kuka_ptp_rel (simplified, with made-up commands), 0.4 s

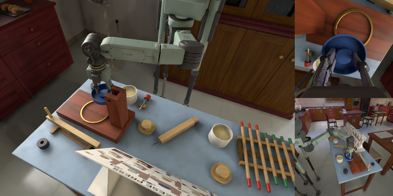R joints -27 106 85 97 73 93 95, 698 -201 922, -1 0 -100, 25 -97 -1, 47. Torso joints 618. Base. Camera 1139 199 1518, -62 -25 -75, -41 91 3

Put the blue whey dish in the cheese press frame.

PTP_REL {A1 7.20, A2 -2.47, A3 3.82, A4 -11.87, A5 2.74, A6 -0.88, A7 2.99}
GRIP(38.9)
